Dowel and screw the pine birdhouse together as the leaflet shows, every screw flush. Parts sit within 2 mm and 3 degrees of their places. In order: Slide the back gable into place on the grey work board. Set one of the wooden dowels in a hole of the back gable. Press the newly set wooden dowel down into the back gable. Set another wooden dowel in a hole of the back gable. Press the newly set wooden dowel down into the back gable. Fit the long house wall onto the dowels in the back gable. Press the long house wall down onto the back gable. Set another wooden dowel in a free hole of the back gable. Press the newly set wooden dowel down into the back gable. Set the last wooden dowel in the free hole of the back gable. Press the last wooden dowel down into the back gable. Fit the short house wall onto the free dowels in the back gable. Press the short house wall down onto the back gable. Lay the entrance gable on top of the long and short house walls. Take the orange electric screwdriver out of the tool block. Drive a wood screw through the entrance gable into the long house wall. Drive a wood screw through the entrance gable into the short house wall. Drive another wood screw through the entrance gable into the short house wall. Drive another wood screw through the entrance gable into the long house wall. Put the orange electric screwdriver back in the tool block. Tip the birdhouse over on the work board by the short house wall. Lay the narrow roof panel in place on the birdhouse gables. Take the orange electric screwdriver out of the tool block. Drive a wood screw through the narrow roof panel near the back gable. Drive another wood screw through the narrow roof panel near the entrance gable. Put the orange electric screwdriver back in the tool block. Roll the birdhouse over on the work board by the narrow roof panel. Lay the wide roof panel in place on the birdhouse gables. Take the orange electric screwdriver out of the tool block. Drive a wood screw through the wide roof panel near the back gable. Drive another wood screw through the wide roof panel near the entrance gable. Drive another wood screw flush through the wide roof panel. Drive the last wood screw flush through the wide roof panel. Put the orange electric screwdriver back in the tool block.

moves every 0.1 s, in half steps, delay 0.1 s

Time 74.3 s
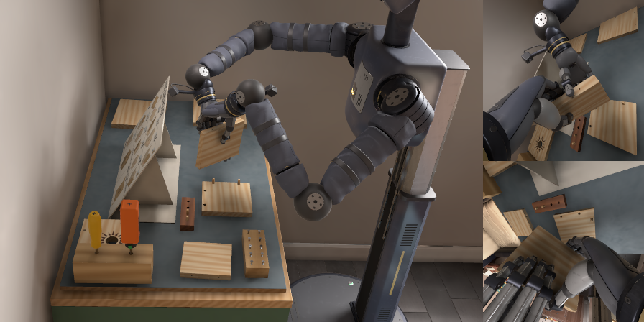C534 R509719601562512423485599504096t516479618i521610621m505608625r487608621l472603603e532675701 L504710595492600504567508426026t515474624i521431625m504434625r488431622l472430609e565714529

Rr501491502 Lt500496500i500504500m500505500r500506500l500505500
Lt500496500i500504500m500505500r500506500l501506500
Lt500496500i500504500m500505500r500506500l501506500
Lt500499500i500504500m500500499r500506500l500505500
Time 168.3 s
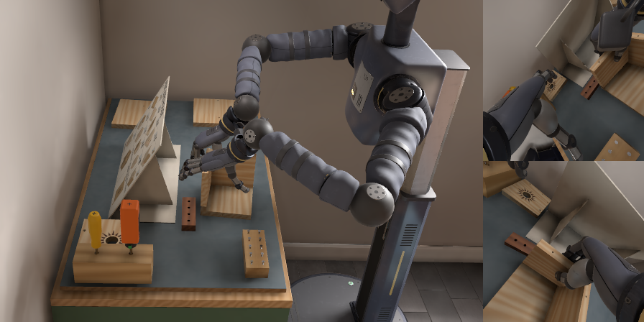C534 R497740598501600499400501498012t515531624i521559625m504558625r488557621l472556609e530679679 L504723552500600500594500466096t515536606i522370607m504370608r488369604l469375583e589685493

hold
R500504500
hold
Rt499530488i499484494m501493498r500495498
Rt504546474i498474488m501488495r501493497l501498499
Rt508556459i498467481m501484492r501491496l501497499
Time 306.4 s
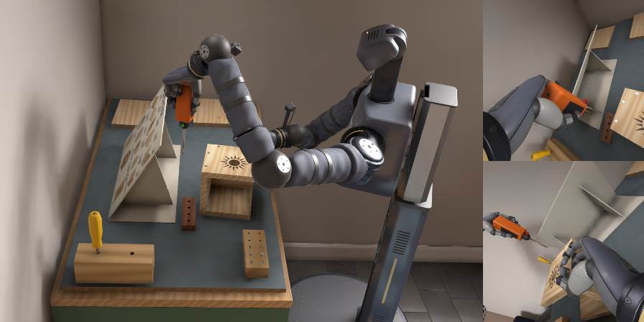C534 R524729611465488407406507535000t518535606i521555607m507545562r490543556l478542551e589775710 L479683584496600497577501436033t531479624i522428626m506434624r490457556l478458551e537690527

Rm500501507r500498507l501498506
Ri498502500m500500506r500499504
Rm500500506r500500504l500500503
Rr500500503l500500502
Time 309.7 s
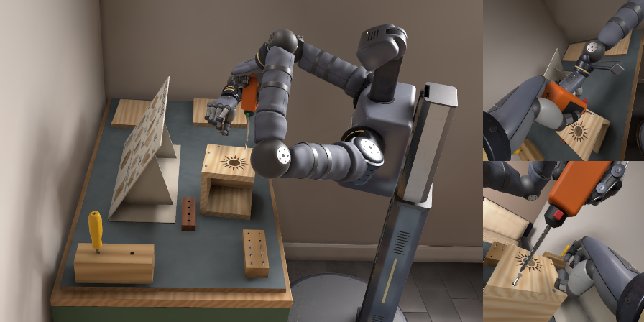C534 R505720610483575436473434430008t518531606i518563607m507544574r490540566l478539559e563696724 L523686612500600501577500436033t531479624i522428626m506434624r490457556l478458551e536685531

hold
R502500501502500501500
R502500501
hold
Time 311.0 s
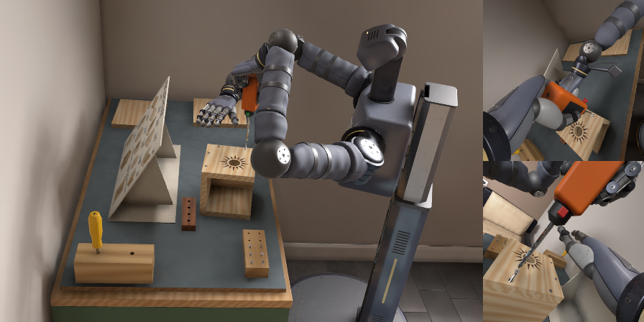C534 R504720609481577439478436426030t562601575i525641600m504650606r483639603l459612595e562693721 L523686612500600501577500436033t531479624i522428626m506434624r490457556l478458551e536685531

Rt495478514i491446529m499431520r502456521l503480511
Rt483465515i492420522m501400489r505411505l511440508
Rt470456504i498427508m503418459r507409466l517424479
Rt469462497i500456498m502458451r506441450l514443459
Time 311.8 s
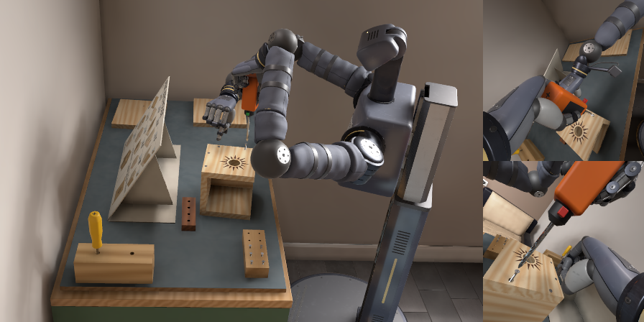C534 R504720609481577439478436427000t524546583i517549625m506544575r490540571l477538561e562693721 L523686612500600501577500436033t531479624i522428626m506434624r490457556l478458551e536685531

R499522494i500498500
R499532492t498499498i499500500
R499532492t499500499
R499524494i500501500
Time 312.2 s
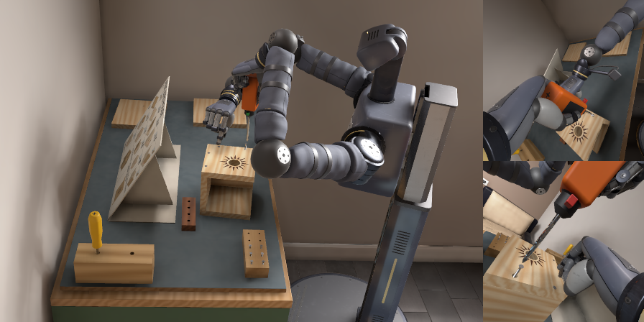C534 R504724608481577439478436426000t522544581i517547624m506544574r490540566l477538560e561696721 L523686612500600501577500436033t531479624i522428626m506434624r490457556l478458551e536685531

R500512497
hold
hold
Ri500502501
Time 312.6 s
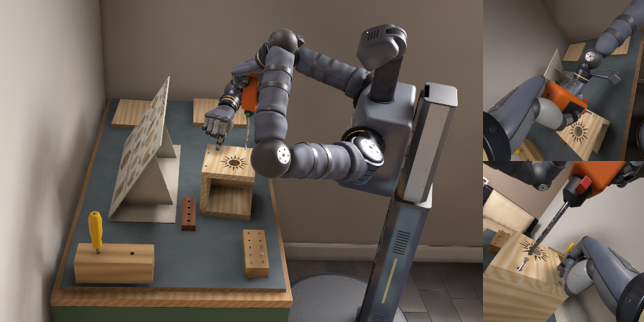C534 R504728608481577439478436427000t521544580i518546624m506544574r490540566l478538560e560698720 L523686612500600501577500436033t531479624i522428626m506434624r490457556l478458551e536685531

R500504500
R500510500
R502510501
R502506501
R502506501
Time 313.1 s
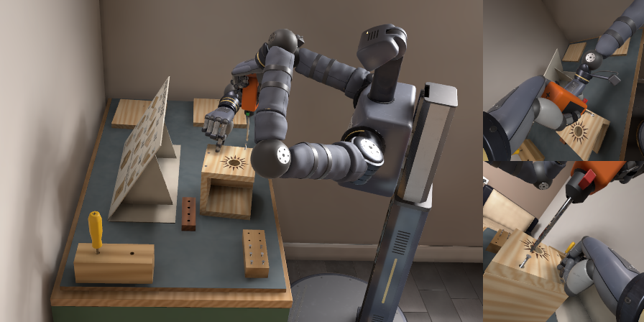C534 R504729608481577439478436427000t521544580i518548625m506544574r490540566l478538560e560700720 L523686612500600501577500436033t531479624i522428626m506434624r490457556l478458551e536685531

R502510501
R502510504
R502512504i500498499
R502514501
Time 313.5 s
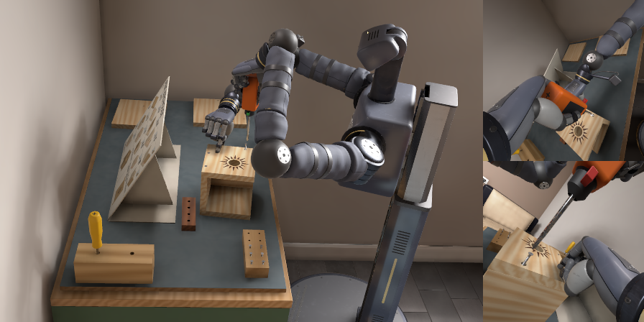C534 R504730608481576438478436427000t521544580i517550625m506544574r490540566l478538560e560701721 L523686612500600501577500436033t531479624i522428626m506434624r490457556l478458551e536685531

R502514501 Lt498467489
R500516503i500497499
hold
R499518502i500496499
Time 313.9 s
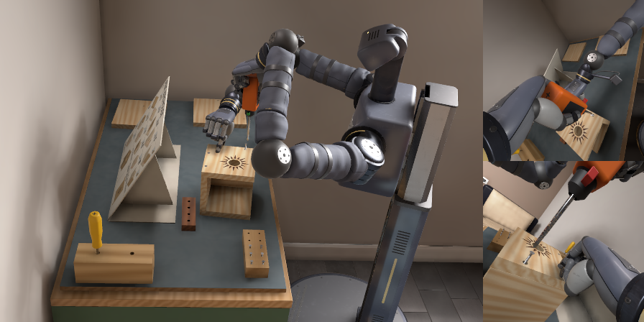C534 R504730609481576438478435427000t521544580i517551625m506544574r490540566l478538560e561701721 L524686612500600501577500436032t532479624i522428626m506434624r490457556l478458551e536685531

Ri500494498
Ri501492498
hold
Ri502488496
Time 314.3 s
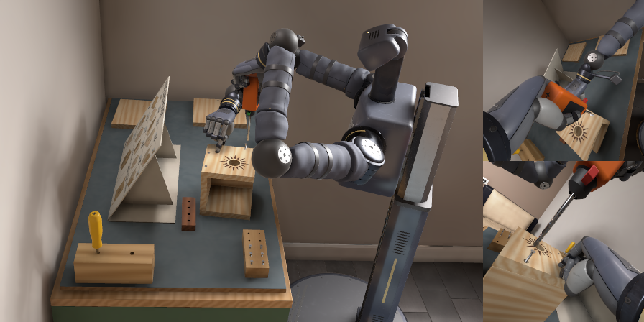C534 R504731609481576438478435427000t521544580i516554626m506544574r490540566l478538560e561702722 L524686612500600501577500436032t532479624i522428626m506434624r490457556l478458551e536685531

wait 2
Ri502488496
Lt496467489m499513495
R500518500i502487495 L494502498
L491508496
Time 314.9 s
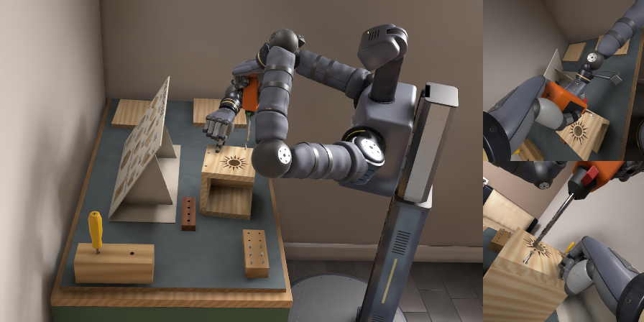C534 R504730609481576438478435427000t521544580i517551626m506544574r490540566l478538560e561702722 L524686612500600501577501436032t532479624i522428626m505434624r490457556l478458551e536685530

Ri502486495 L491510496
Ri502487495 L494510498
L497510500
Ri503485494 L497508500
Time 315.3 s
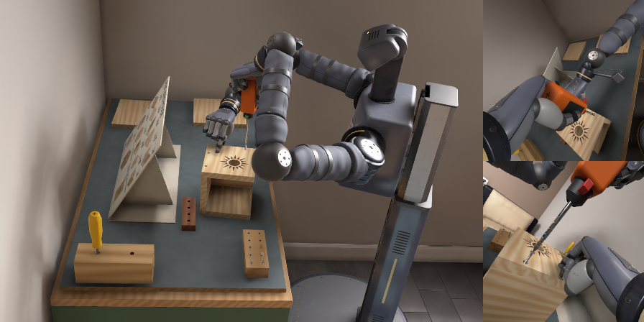C534 R504730609481576438478435427000t521544580i516552626m506544574r490540566l478538560e561702722 L522688611500600501577500436032t532479624i522428626m505435624r490457556l478458551e536687529

L497508500
L497508500
Ri501485494
hold
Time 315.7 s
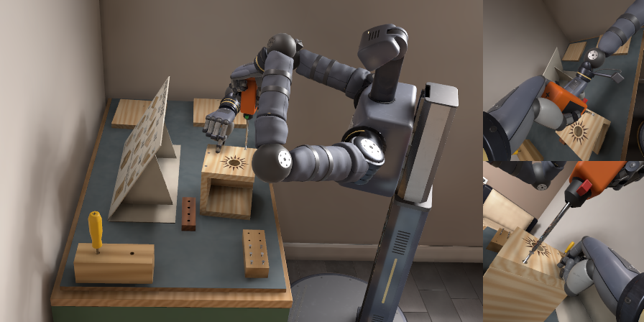C534 R504730609480576438478435427000t521544580i519552626m506544574r490540566l478538560e561702722 L522689611500600501577501436032t532479624i522428626m505435624r490457556l478458551e536687529

L498506499t495467489
Ri503484494
hold
Ri503483493
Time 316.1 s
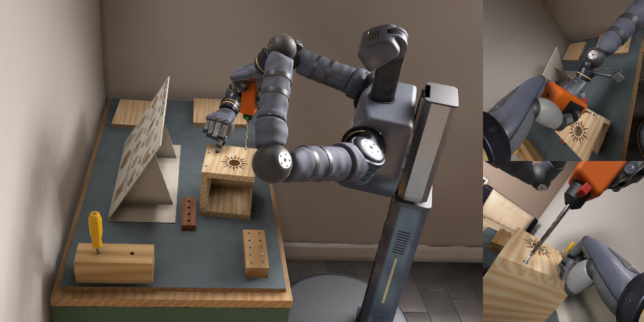C534 R504730609481576438478435427000t521544580i517552626m506544574r490540566l478538560e561702722 L523689611500600501577501437032t532479624i522428626m505435624r490457556l478458551e536687529

Ri501482492 L499508502
hold
Ri504482492 L497506500
Ri504482492 Lt494467489
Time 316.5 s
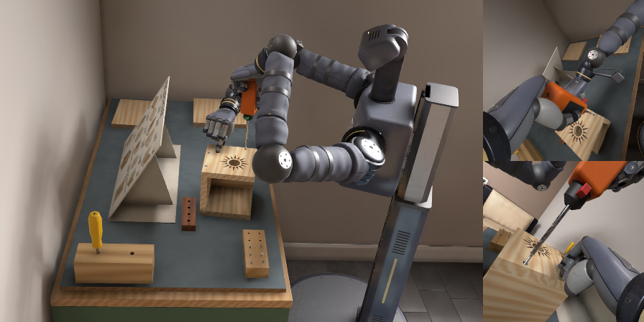C534 R504730608480576438478435427000t521544580i517550625m506544574r490540566l478538560e560702721 L523689611500600501577501437032t532478624i522428626m505435624r490457556l478458551e536687529

hold
Ri504481492
hold
hold
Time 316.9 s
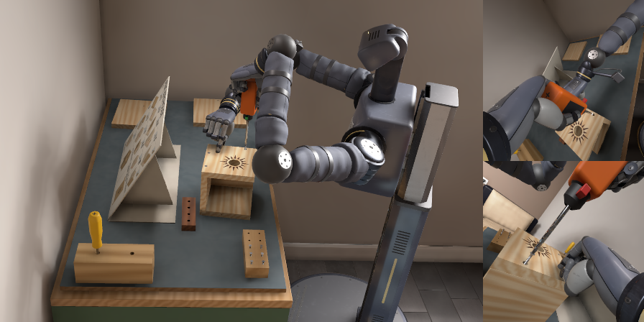C534 R504730608481576438478435427000t521544580i517550625m506544574r490540566l478538560e560702721 L523689611500600501577501437032t532478624i522428626m505435624r490457556l478458551e536687529

hold
hold
Ri504484493
hold
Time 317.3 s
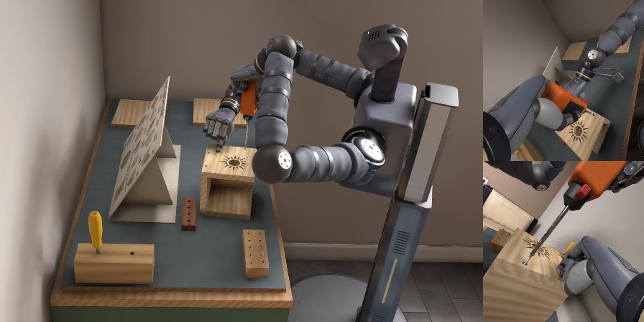C534 R504730608480576438478435427000t521544580i517548624m506544574r490540566l478538560e560701721 L523689611500600501577501437032t532478624i522428626m505435624r490457556l478458551e536687529

R499518502 Lt493467489
Ri504483492
hold
R499520504
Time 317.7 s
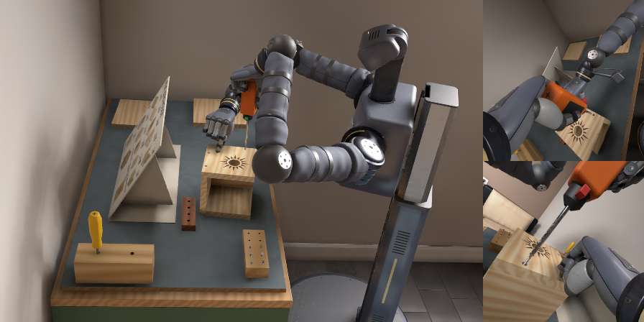C534 R504730608481576438478435427000t521544580i517547624m506544574r490540566l478538560e560701721 L523689611500600501577501437032t532479624i522427626m505435624r490457556l478458551e536687529

hold
hold
hold
hold
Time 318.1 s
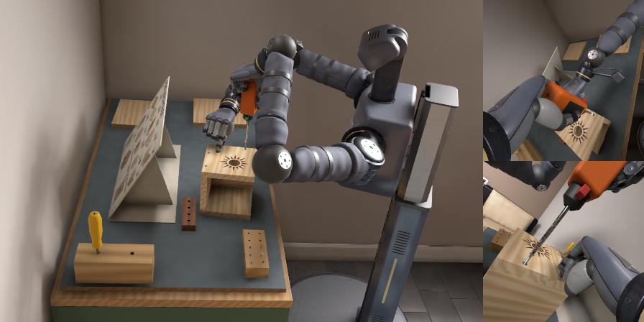C534 R504730608481576438478435427000t521544580i517548625m506544574r490540566l478538560e560701721 L523689611500600501577501437032t532479624i522427626m505435624r490457556l478458551e536687529

hold
hold
hold
hold
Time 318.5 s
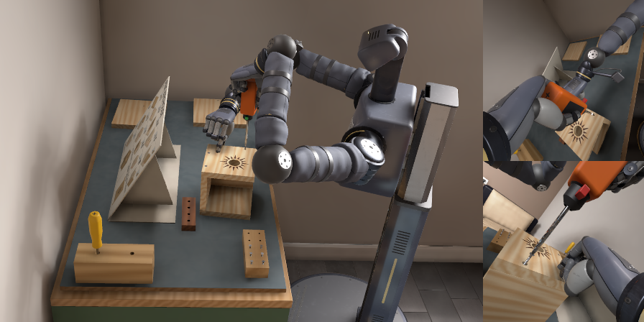C534 R504730608481576438478435427000t521544580i517548625m506544574r490540566l478538560e560701721 L523689611500600501577501437032t532479624i522427626m505435624r490457556l478458551e536687529

hold
hold
hold
hold
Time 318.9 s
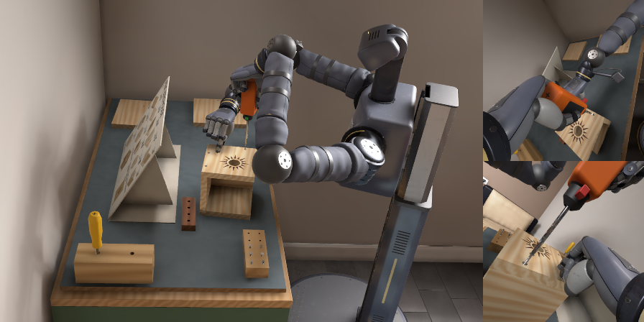C534 R504730608481576438478435427000t521544580i517548625m506544574r490540566l478538560e560701721 L523689611500600501577501437032t532479624i522427626m505435624r490457556l478458551e536687529

hold
Lt492467489
hold
hold
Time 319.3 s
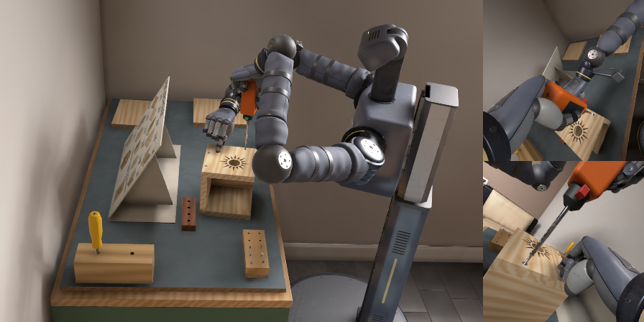C534 R504730608481576438478435427000t521544580i517548625m506544574r490540566l478538560e560701721 L523689611500600501577501437032t531479624i522427626m505435624r490457556l478458551e536687529

hold
hold
L496508502
L496514502
L499520502498502499500
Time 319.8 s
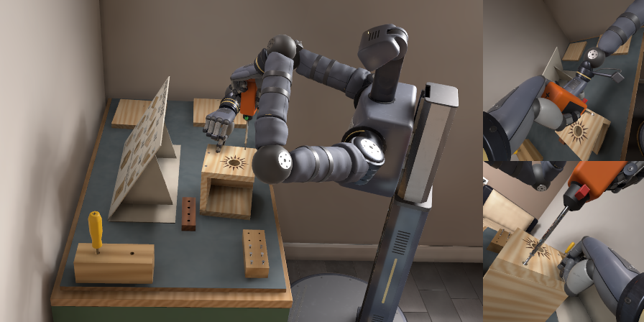C534 R504730608481576438478435427000t521544580i517548625m506544574r490540566l478538560e560701721 L522689611500600502577501437032t531479624i522428626m505435624r490457556l478458551e536688529

L497524500
L496528502t489467489m501512495
Ri504483492 L494530501
L494532501
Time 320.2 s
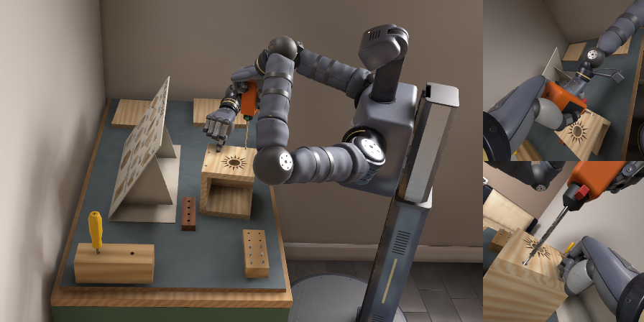C534 R504730608480576438478435427000t521544580i517547624m506544574r490540566l478538560e560701721 L523690611499600503577502436032t531479624i522428626m505435624r490457556l478458551e536688528

R497520500 L494534501
hold
L492534501
hold
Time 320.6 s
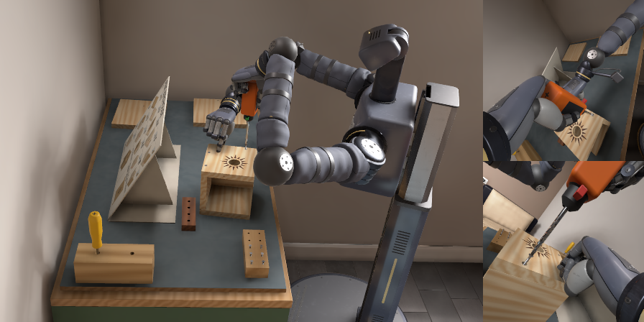C534 R504730609480576438478435427000t521544580i517547624m506544574r490540566l478538560e560701721 L523690611499600503577503437033t530479624i522428626m505434624r490457556l478458551e537689528

L493534500
Ri503485493
L493534500
hold
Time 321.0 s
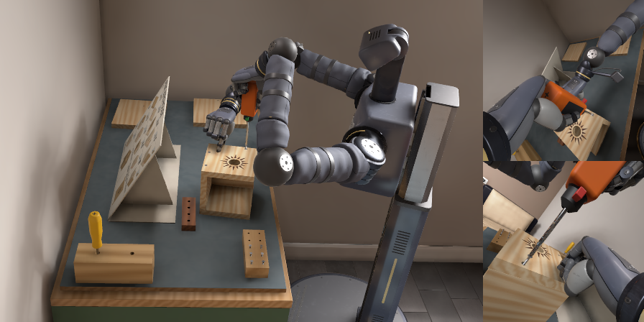C534 R504730609480576438478435427000t521544580i517546624m506544574r490540566l478538560e560701721 L523691611499600503577502437033t530479624i522428626m505434624r490457556l478458551e537689528

Ri503486494 L494534501
hold
L493534500
L492534501
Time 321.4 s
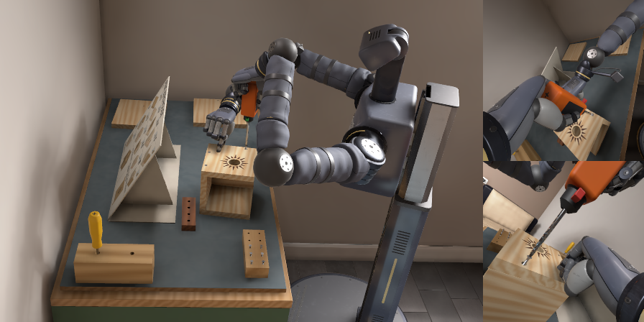C534 R504730609480576438478435427000t521544580i517546624m506544574r490540566l478538560e560701721 L523691611499600503577502437033t530479624i522428626m505434624r490457556l478458551e537689527

Ri503487494
L494534501
L493534500
Ri502488495 L493534500
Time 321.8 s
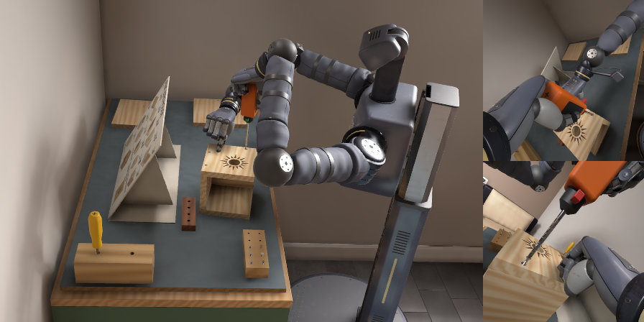C534 R504730609480576438478435427000t521544580i517546624m506544574r490540566l478538560e560701721 L523691611499600503577502437033t530479624i522428626m505434624r490457556l478458551e537689527

hold
Ri502489495
L494534501
hold
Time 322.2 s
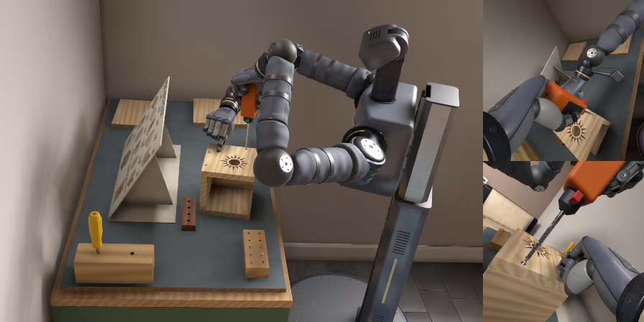C534 R504730609480576438478435427000t521544580i519547624m506544574r490540566l478538560e561701721 L523692611499600503578502437033t530479624i522428626m505434624r490457556l478458551e537689527

Ri500489495
L493534500
hold
Ri502490496
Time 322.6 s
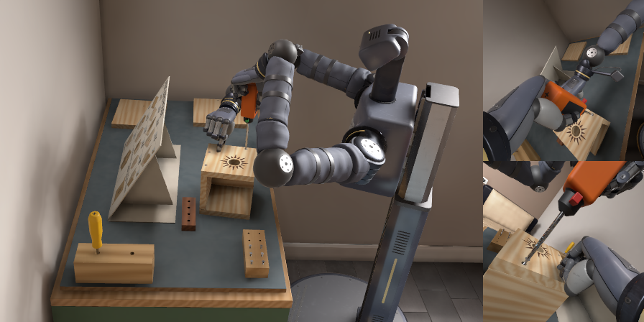C534 R505730609480576438478435427000t521544580i517547624m506544574r490540566l478538560e561701721 L523692611499600503578502437033t530479624i522428626m505434624r490457556l478458551e537690527

L493534500
hold
Ri501490496 L494534501
hold
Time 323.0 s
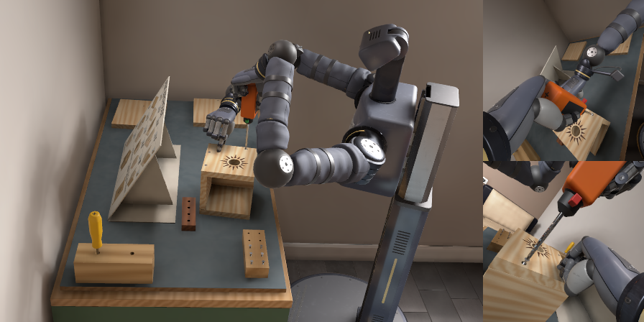C534 R504730609480576438478435427000t521544580i518547624m506544574r490540566l478538560e561701722 L523692611499600503578502437033t530479624i522428626m505434624r490457556l478458551e537690527

L493534500
Ri501491496 L493534500
hold
R497522498i501492497 L494534501
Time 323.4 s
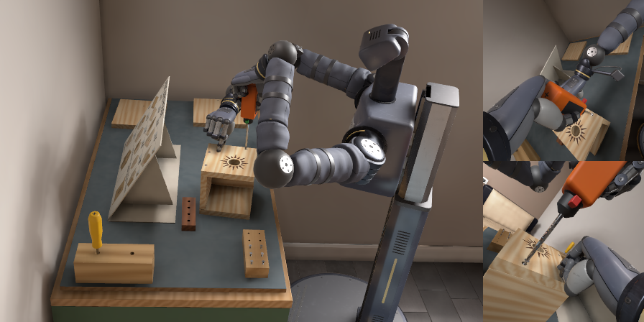C534 R505730609480576438478435427000t521544580i517547624m506544574r490540566l478538560e561701721 L523693611499600503578502437032t530479624i522428626m505434624r490457556l478458551e537690527

Ri501492497
L493536500
Ri501492497
Ri501492497
